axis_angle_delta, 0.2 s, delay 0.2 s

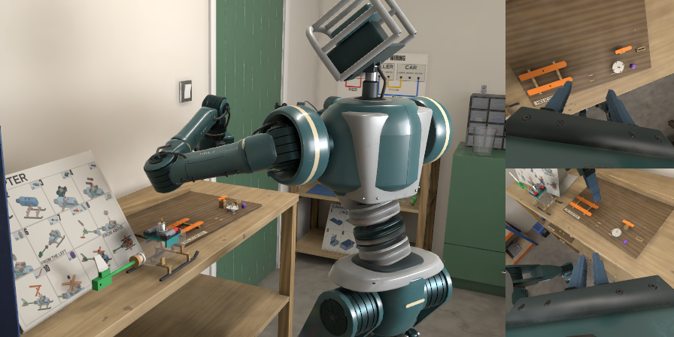R 379 -38 1063, 15 69 -71, 98 -21 1, 12. L 469 183 1019, 19 -6 -98, -6 -100 5, 64. Base. Camera -916 962 1423, 81 -54 -24, -55 -83 2

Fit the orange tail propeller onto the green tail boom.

right position: 0.0 0.0 0.0; rotation: 0.56 0.58 0.58 0.2
left position: 4.8 -7.0 -4.2; rotation: -0.07 0.66 0.75 27.1
base: 0.0 0.0 0.0
